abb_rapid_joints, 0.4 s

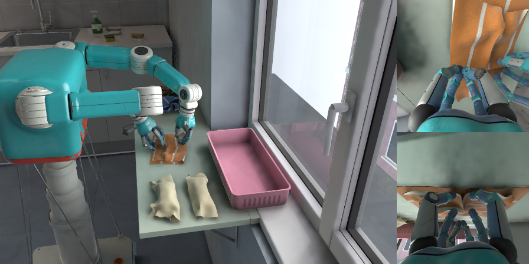R joints 92 12 -95 102 60 -82 77, 392 28 24, 43 -6 -90, 72 63 30, 38, tips 0 -26 123, 25 0 123, 0 25 123, -25 0 123. L joints 91 13 -91 55 -73 80 -86, 491 10 37, -19 2 -98, -78 -61 13, 0, tips 0 6 124, 8 0 124, 0 -6 123, -8 0 125. Torso joints 382. Base. Camera 335 -1285 768, 15 87 -47, 98 -18 -1
T_ROB_R: MoveAbsJ [91.8,12.3,-95.0,101.8,59.6,-82.1,76.7], vmax, fine, tool0;
T_ROB_R: g_MoveTo 37.6;
T_ROB_R: Set_thumb [0.0,-26.0,123.4];
T_ROB_R: Set_index [25.1,0.0,123.0];
T_ROB_R: Set_middle [0.0,25.1,122.9];
T_ROB_R: Set_ring [-24.6,0.0,123.2];
T_ROB_L: MoveAbsJ [91.3,13.3,-91.1,55.1,-73.1,80.4,-85.9], vmax, fine, tool0;
T_ROB_L: g_MoveTo 0.0;
T_ROB_L: Set_thumb [0.0,5.8,123.6];
T_ROB_L: Set_index [7.8,0.0,124.2];
T_ROB_L: Set_middle [0.0,-6.3,123.4];
T_ROB_L: Set_ring [-8.1,0.0,124.6];
Set_torso [382.1];
Set_base [0.0,0.0,0.0];

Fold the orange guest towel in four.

T_ROB_R: MoveAbsJ [91.9,12.4,-94.9,102.0,59.7,-82.2,76.7], vmax, fine, tool0;
T_ROB_R: g_MoveTo 50.7;
T_ROB_R: Set_thumb [0.0,-32.0,123.4];
T_ROB_R: Set_index [32.1,0.0,123.0];
T_ROB_R: Set_middle [0.0,32.1,123.0];
T_ROB_R: Set_ring [-31.6,0.0,123.0];
T_ROB_L: Set_thumb [0.0,1.8,120.6];
T_ROB_L: Set_index [0.8,0.0,120.5];
T_ROB_L: Set_middle [0.0,-0.1,119.7];
T_ROB_L: Set_ring [0.2,0.0,119.9];
Set_base [-0.1,0.0,0.0];
